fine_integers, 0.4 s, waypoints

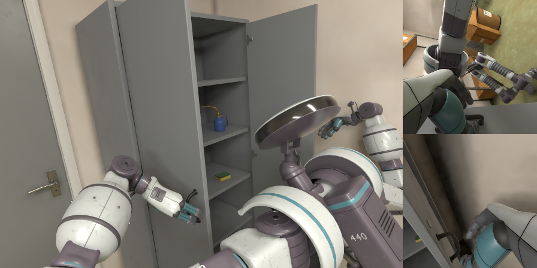R 347 -721 1094, 51 48 -72, 69 -72 1, 38, tips 21 29 153, 30 87 154, 5 88 154. L 412 250 1047, 9 -67 -73, 99 13 0, 39, tips 21 -28 153, 29 -87 154, 6 -88 155. Camera -149 645 1480, 73 -64 -24, -68 -73 -9
34675,-72107,109360,-24908,-9992,-10097,3821,2133,2874,15320,2980,8687,15430,547,8783,15403,41165,25040,104665,16472,18853,-6427,3910,2092,-2811,15281,2937,-8733,15440,624,-8789,15462

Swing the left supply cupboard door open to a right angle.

34631,-72104,109380,-24919,-9987,-10096,3795,2118,2916,15319,2980,8704,15404,544,8776,15407,41555,31338,104687,16419,18896,-6325,3920,2086,-2852,15279,2878,-8761,15423,622,-8686,15459
